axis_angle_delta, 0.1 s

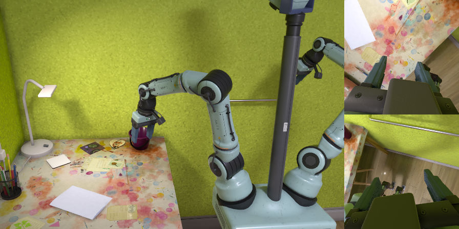R 322 -210 1185, 40 32 -86, 47 -88 -11, 94. L 135 485 1009, 13 13 -98, 52 -85 -4, 63. Camera -1046 493 1659, 90 -10 -42, -10 -99 3

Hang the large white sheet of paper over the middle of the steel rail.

right position: 0.7 -5.9 -0.4; rotation: 0.31 -0.70 0.64 11.8
left position: -3.0 3.6 -4.9; rotation: 0.19 -0.24 0.95 9.2; gripper: 6.0
